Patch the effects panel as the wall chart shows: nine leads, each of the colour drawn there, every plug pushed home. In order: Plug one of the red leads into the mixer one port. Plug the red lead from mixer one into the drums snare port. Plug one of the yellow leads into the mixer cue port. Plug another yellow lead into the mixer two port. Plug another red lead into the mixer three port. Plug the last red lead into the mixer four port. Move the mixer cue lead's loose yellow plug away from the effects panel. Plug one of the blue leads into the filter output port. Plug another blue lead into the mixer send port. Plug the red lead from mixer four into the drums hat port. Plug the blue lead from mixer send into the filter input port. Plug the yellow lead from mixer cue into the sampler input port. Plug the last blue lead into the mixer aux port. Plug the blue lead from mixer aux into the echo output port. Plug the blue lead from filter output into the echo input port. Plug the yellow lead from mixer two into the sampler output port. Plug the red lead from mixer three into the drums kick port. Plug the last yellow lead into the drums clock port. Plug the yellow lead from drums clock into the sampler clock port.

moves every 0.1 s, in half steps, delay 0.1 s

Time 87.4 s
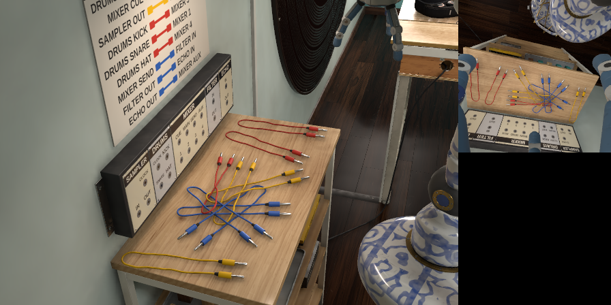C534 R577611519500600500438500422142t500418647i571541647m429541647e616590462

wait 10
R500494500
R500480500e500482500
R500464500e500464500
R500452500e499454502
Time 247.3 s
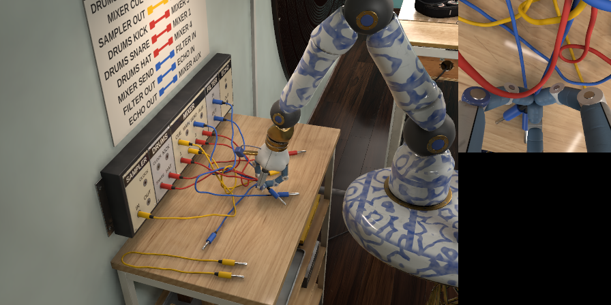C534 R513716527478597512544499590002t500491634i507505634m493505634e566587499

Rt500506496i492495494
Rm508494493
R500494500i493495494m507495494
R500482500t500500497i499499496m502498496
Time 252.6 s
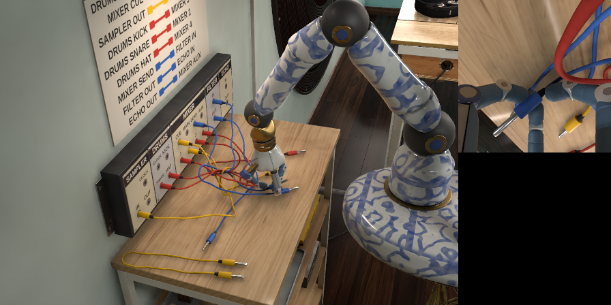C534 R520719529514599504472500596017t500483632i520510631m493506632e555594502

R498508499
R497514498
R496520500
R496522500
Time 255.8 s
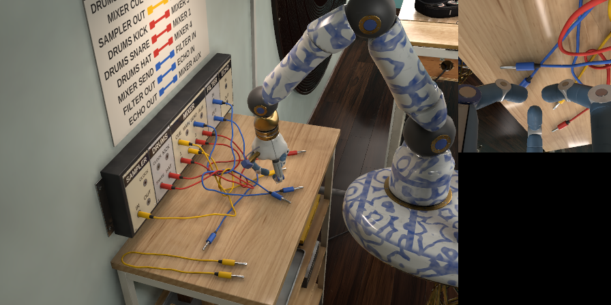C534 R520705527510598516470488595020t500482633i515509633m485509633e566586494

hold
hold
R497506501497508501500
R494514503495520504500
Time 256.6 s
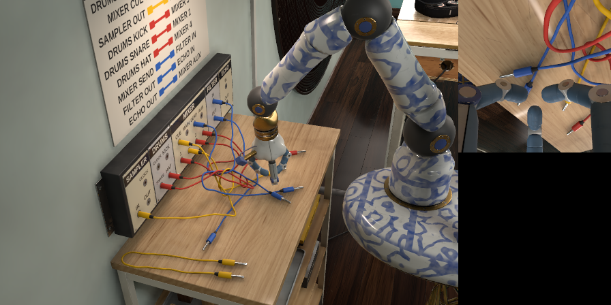C534 R518709527509599510495490599020t500482633i515509633m485509633e563588496

R491538508494572522500
R493538508498562520500
R495534504499542513500
R496530502500524509500
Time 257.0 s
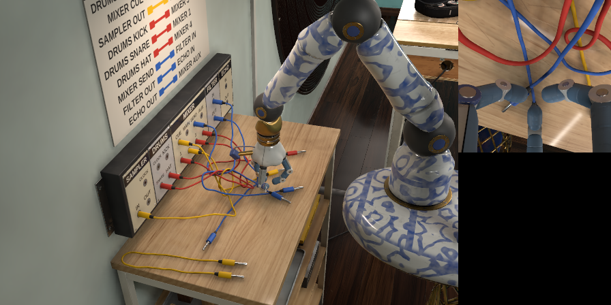C534 R516717529498600504545497589020t500482633i515509633m485509633e559591498

R499524502500510504500
R499520502
R500514500
R500508500
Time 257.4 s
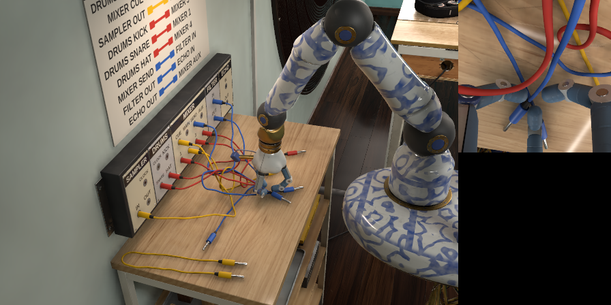C534 R515722529495600504555499584020t500482633i515509633m485509633e556593499

hold
hold
hold
R498502499t500502500i499499500m501499500
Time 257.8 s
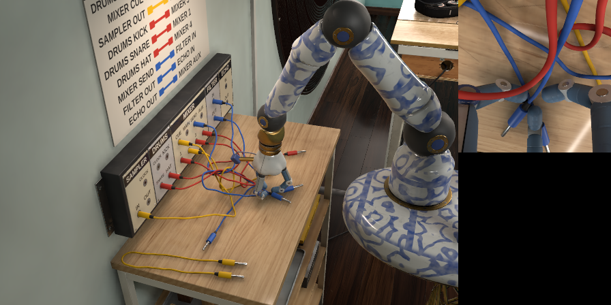C534 R515723529495600504554499584020t500482633i515509633m485509633e555593500

R498504499t500505500i496497500m504497500
hold
Rt500505500i495498500m504497500
Rt500504500i495498500m505497500
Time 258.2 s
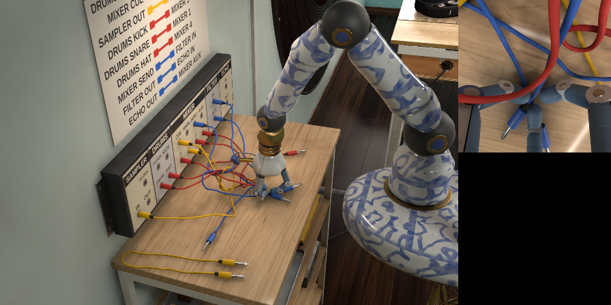C534 R515724529494600504554499584013t500486633i513507633m487507633e555594500

Rt500504500i495498500
R500498500t500505500i495497500m505497500
Rt500505499i495497499m505497499
R500494500t500502499i494496499m505497499
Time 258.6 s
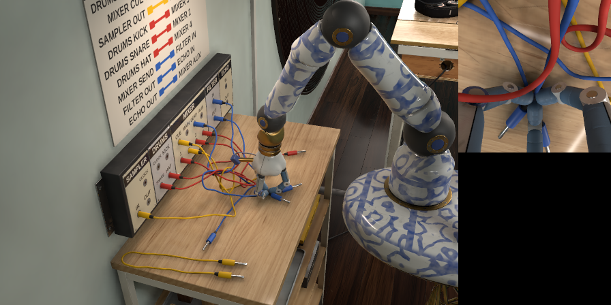C534 R515724529494600504554499584004t500490634i509505634m492505633e555594500

R500486500t500501498i498498498m505496499
R500472500m505496499
R500464500m505496499
R501466498t500506497i493496496m504497496
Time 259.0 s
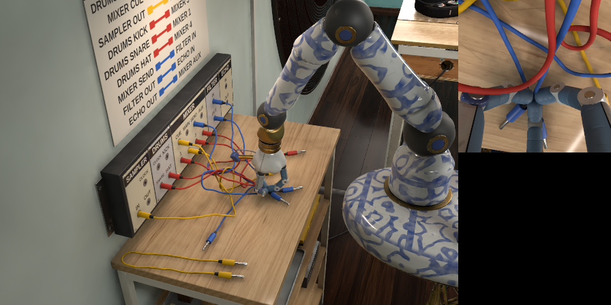C534 R515721529494600504554500584002t500489634i508504634m495503634e557592499

R500472500t500508495i490494493m507496492
R500484500t500510493i488493491m510494490
hold
hold
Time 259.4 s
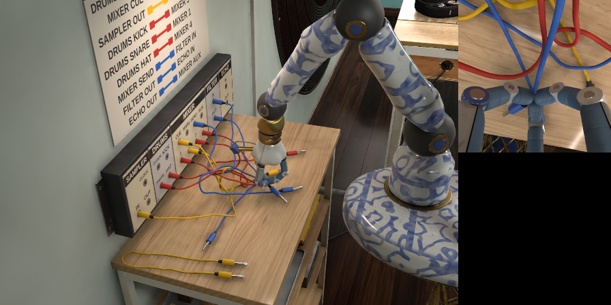C534 R515715529494600504554500584000t500490634i507504633m496504634e561589497

hold
hold
R500494500
R500486500500496500500
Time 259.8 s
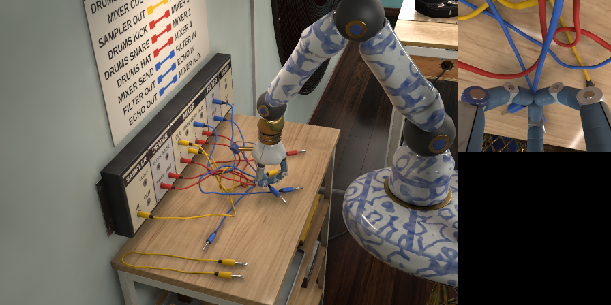C534 R515715529494600504554499584000t500490634i507503633m496504634e561589497

R502472504498482499500
R504460509498464496500
R505454516497440494500
R506454522496422491500e523488520
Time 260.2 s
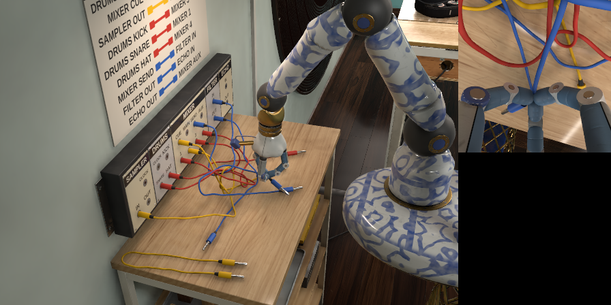C534 R516708530495600502538500592000t500490634i507503633m496504634e565587499

R508458530497410489500
R508460534500404488500
R506464538500400488500
R503466539502402488500
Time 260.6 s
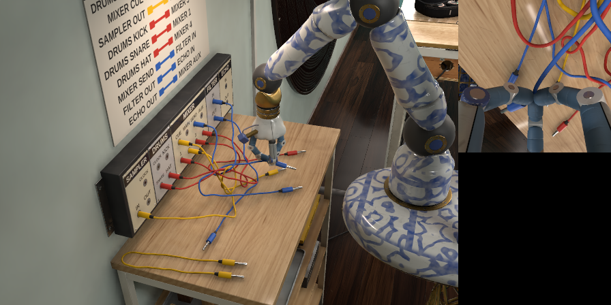C534 R517700537502600501474500596000t500490634i507504633m496504634e569585503

R500468541504402489500
R497468542506402490500
R491470543508400493500
R487472543510400494500
